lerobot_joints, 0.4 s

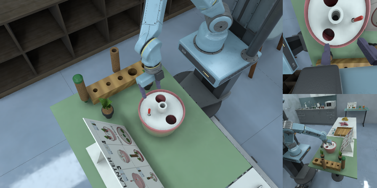R joints 31 38 56 110 -27 49 -80, 518 140 181, -3 38 -93, 100 7 0, 64. Torso joints 510. Camera 882 531 1011, -30 -41 -86, -83 56 2
{"j1.pos": 31.1, "j2.pos": 38.5, "j3.pos": 56.4, "j4.pos": 109.7, "j5.pos": -27.2, "j6.pos": 48.8, "j7.pos": -79.6, "grip.pos": 89, "t1.pos": 510.0}

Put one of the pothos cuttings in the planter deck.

{"j1.pos": 41.4, "j2.pos": 42.6, "j3.pos": 55.7, "j4.pos": 115.4, "j5.pos": -15.4, "j6.pos": 27.6, "j7.pos": -68.8, "grip.pos": 89, "t1.pos": 510.0}
